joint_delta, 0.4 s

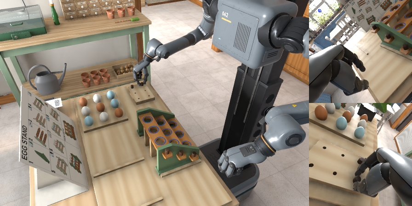R joints -28 38 -4 124 21 -56 36, 412 -358 51, -1 16 -99, 97 -25 -5, 4, tips 16 30 124, 25 59 125, 6 43 75, -13 41 67. L joints -41 73 13 130 60 -33 7, 431 389 154, 13 -4 -99, -94 32 -13, 10, tips 17 -27 123, 25 -64 125, 6 -44 75, -13 -40 66. Torso joints 739. Base. Camera 840 681 812, -34 -69 -63, -89 45 -2

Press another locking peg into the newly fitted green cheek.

R499502502506502496501496t502515495i499485494m500500496r500500495 L500500500500500500500499t500500500i500499500m500500500r500500500 B500500500
